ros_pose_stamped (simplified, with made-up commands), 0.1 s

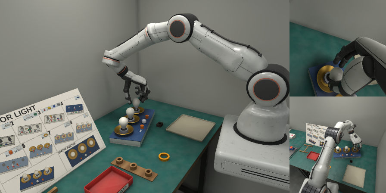R 678 -246 110, 0 0 -100, -62 -78 0, 52, tips 20 30 176, 34 102 178, 8 104 178, -15 59 85, -31 57 77. Base. Camera 151 775 594, 39 -84 -37, -91 -41 -1
pose: {position: {x: 0.6783, y: -0.2463, z: 0.1099}, orientation: {x: -0.944, y: 0.330, z: 0.000, w: 0.000}}
gripper: {position: 0.0516}
thumb: {thumb_x: 0.0204, thumb_y: 0.0300, thumb_z: 0.1762}
index: {index_x: 0.0342, index_y: 0.1021, index_z: 0.1776}
middle: {middle_x: 0.0084, middle_y: 0.1037, middle_z: 0.1780}
ring: {ring_x: -0.0145, ring_y: 0.0593, ring_z: 0.0849}
little: {little_x: -0.0310, little_y: 0.0567, little_z: 0.0773}
base: {forward: 0.0000, left: 0.0000, turn_left: 0.000}

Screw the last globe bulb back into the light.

pose: {position: {x: 0.6776, y: -0.2454, z: 0.1108}, orientation: {x: -0.989, y: 0.148, z: -0.001, w: -0.001}}
gripper: {position: 0.0519}
thumb: {thumb_x: 0.0205, thumb_y: 0.0293, thumb_z: 0.1762}
index: {index_x: 0.0341, index_y: 0.1020, index_z: 0.1776}
middle: {middle_x: 0.0083, middle_y: 0.1042, middle_z: 0.1779}
ring: {ring_x: -0.0146, ring_y: 0.0573, ring_z: 0.0923}
little: {little_x: -0.0302, little_y: 0.0557, little_z: 0.0832}
base: {forward: 0.0000, left: 0.0001, turn_left: 0.000}
